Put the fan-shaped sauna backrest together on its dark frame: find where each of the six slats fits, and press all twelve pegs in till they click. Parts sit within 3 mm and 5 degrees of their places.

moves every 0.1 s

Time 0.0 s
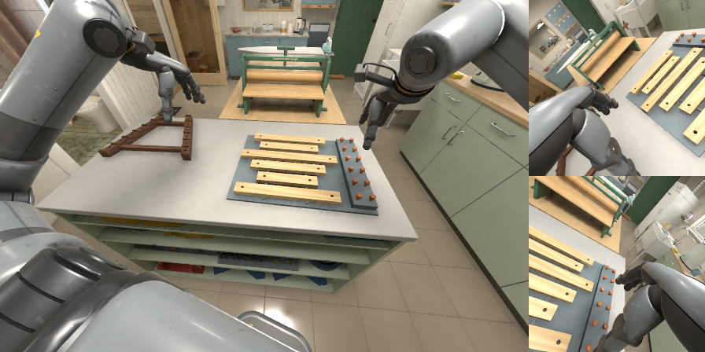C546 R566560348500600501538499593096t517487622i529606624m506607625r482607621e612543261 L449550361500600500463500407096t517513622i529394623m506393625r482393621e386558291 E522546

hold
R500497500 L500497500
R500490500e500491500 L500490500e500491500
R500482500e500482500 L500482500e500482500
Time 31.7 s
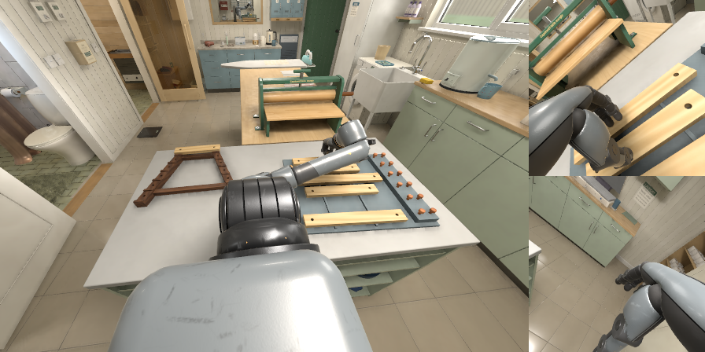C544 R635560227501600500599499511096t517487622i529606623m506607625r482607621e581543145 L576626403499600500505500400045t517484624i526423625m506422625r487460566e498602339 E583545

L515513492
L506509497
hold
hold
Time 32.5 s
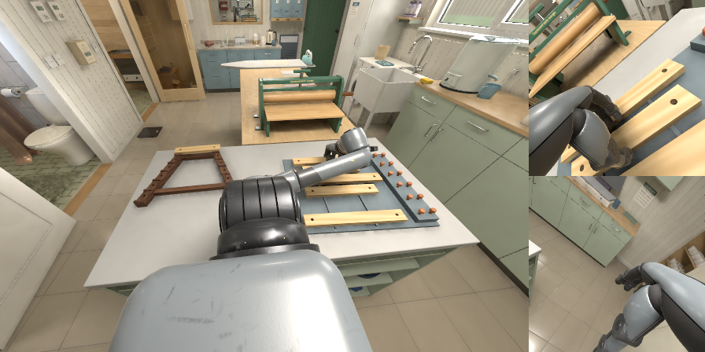C544 R635560227501600500599499511096t517487622i529606623m506607625r482607621e581543145 L578632402500600500505500400045t517484624i526423625m506422625r487460566e500604338 E583545

L499511502
L500511500e497500500
L500510500
L499505500
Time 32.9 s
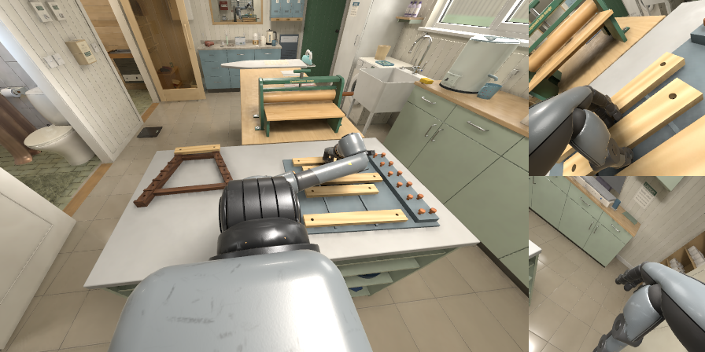C544 R635560227501600500599499511096t517487622i529606623m506607625r482607621e581543145 L578636403499600500505500400045t517484624i526422625m506423625r487460566e499604337 E583545

hold
L500501500
Lt500497500i500503500m500503500
Lt500495500i500505500m500505500
Li499505500m500505500
Lt500497500i500502500m500501500
Lt501490498i500504499m500504498r500500498
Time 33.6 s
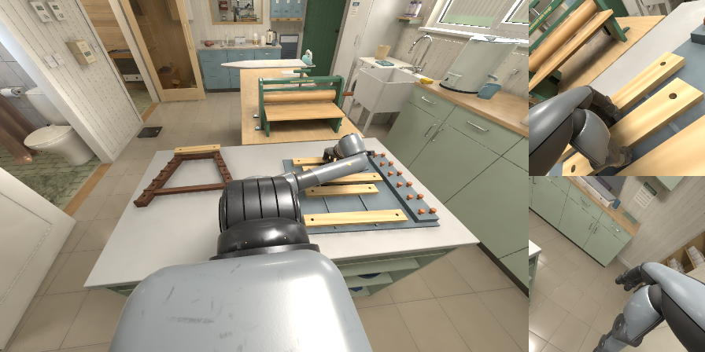C544 R635560227501600500599499511096t517487622i529606623m506607625r482607621e581543145 L578636403500600500505500400042t517483624i526425625m506425625r487460566e499604337 E583545

Lt501484497i499507499m500507498r500500497
Lt501482497i499508499m500508498
Lt501482497i499510499m500509498r500500497
Li499510498r500500497
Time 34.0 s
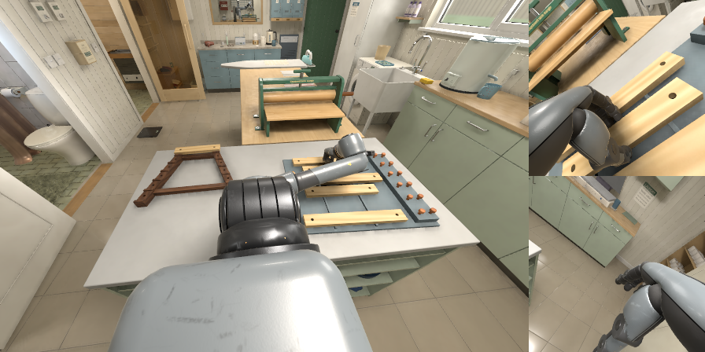C544 R635560227501600500599499511096t517487622i529606623m506607625r482607621e581543145 L578636403500600500505500400040t517481624i526425625m506425625r487460563e499604337 E583545

hold
Lr500500497
L500498500
L500490500
L498479501r500499498
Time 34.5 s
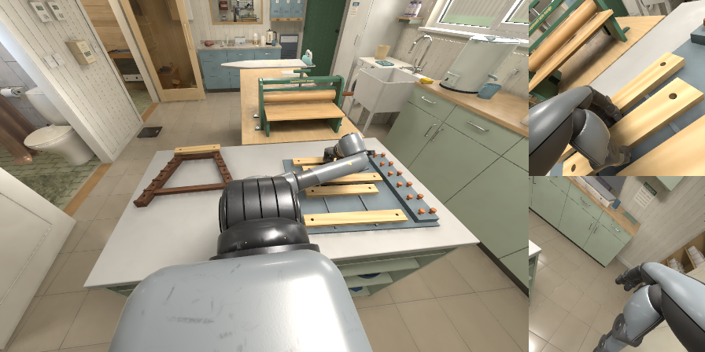C544 R635560227501600500599499511096t517487622i529606623m506607625r482607621e581543145 L578635403500600500505500400040t516482624i526426625m506425625r487460559e499604337 E583545

L490470504
L480466508501499500500
L466473514501499500500i499509499r500499499
L454484519502499500500
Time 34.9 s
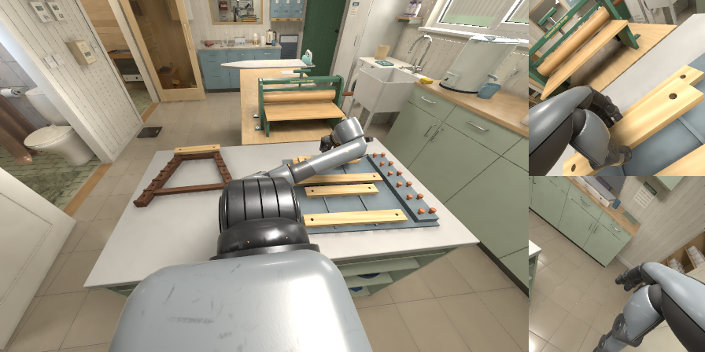C544 R635561227501600500599499511096t517487622i529606623m506607625r482607621e581543145 L569622406500600501506501400040t516482624i526426625m506425625r487459558e494601340 E583545

L449493520e463497497
L448498519502499500500e463497494
L448499518503499501500e465498491
L448500516e467499488
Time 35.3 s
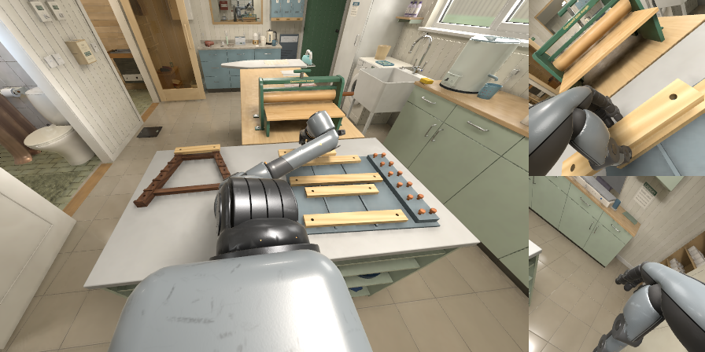C544 R635560227501600500599499511096t517487622i529606623m506607625r482607621e581543145 L547620415500600504507504400040t516482624i526425625m506425625r487458557e478601337 E583545

L448500515502499500500e468499487
L447500514503499500500e469498485
L446500513503499501500e471498484
L446500512e473497484
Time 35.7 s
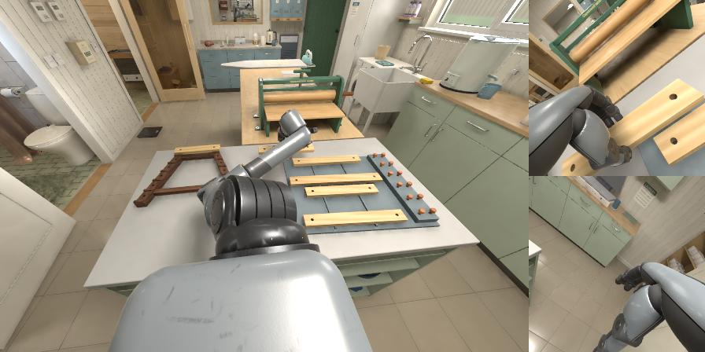C544 R635560227501600500599499511096t517487622i529606623m506607625r482607621e581543145 L523620422499600508508508401040t516482624i526425625m506425625r487458557e465600330 E583545

L447500511502499500500e474497483
L447500509503499500500e475496482
L446500508503499501500t503482497i499509498r500499499e477496482
L445500507502499501500e479495482
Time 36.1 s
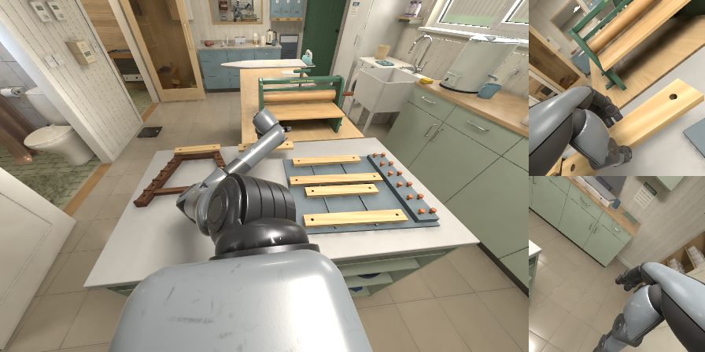C544 R635560227501600500599499511096t517487622i529606623m506607625r482607621e581543145 L499620426499599511509511401040t517482624i526426625m506425625r487458557e454598323 E583545

L445500506502499500500e480495482
L446501505503499500500e481494482
L446501503503499500500
L445500502502499501500
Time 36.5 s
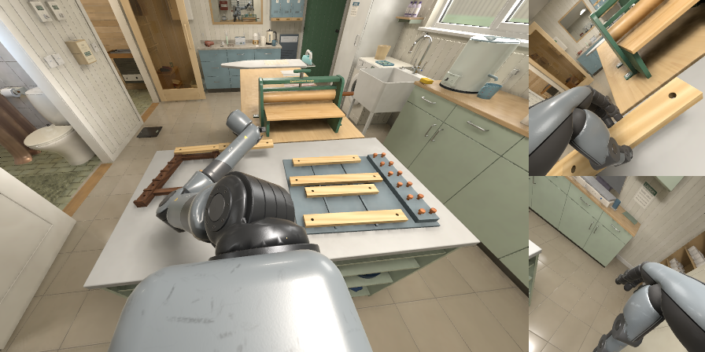C544 R635560227501600500599499511096t517487622i529606623m506607625r482607621e581543145 L475621429499599515510515402040t518482624i526426625m506426625r486457556e445595315 E583545

L445500501502499501500
L445500500503499500500
L445500498503499500500
L445500497502499500500e495500488
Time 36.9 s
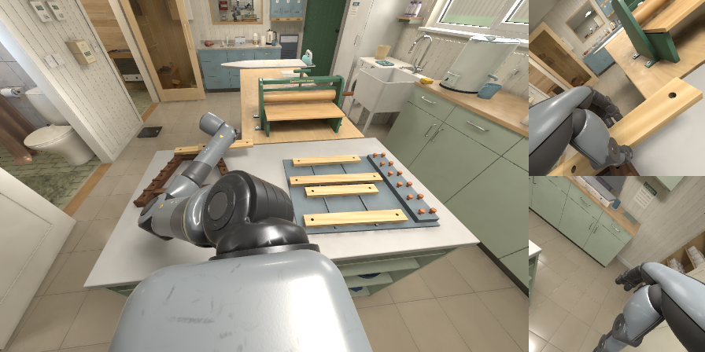C544 R635560227501600500599499511096t517487622i529606623m506607625r482607621e581543145 L451621429498598518511518402040t518482624i526426625m506426625r486457556e439592308 E583545

L446500496502499500500e497501490
L447501496503499501500e498501493
L447503494502499501500e499502495
L452505493501499500500
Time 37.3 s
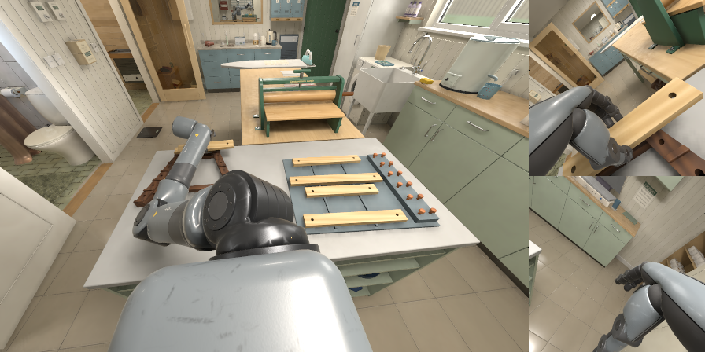C544 R635560227501600500599499511096t517487622i529606623m506607625r482607621e581543145 L427621427497598521512521403040t518482624i526426625m506426625r486457556e438593305 E583545

L463504495501499500500
L476503497
L489501498
Lt501482496
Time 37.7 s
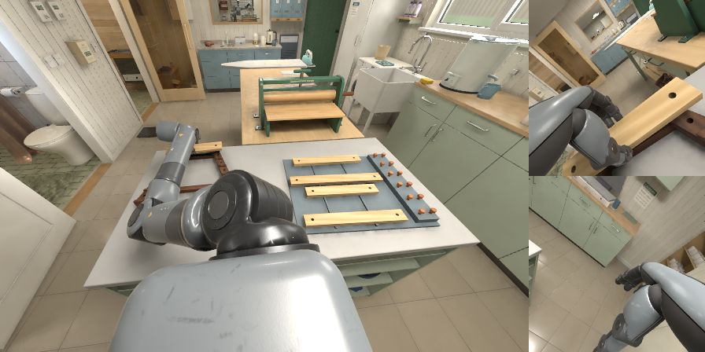C544 R635560227501600500599499511096t517487622i529606623m506607625r482607621e581543145 L415623426498598522513522403040t518482624i526426625m506426625r486457556e437591305 E583545

hold
hold
L500502499499502500500
L500504498499503501500
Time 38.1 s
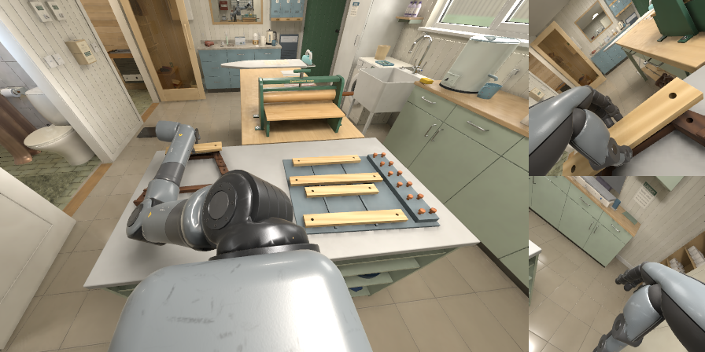C544 R635560227501600500599499511096t517487622i529606623m506607625r482607621e581543145 L415623426498598521512521403040t517482624i526426625m506426625r486457556e436590305 E583545

L501507496499502501500
L501510494
L501511495
L500510497
